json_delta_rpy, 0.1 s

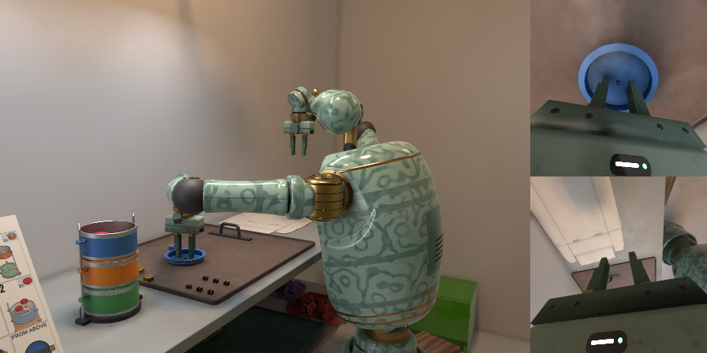R 464 -354 308, -1 0 -100, -100 -1 1, 36. L 574 202 24, -1 1 -100, 97 23 0, 32. Base. Camera -311 1246 462, 50 -86 -14, -86 -50 1

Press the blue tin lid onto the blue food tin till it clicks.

{}
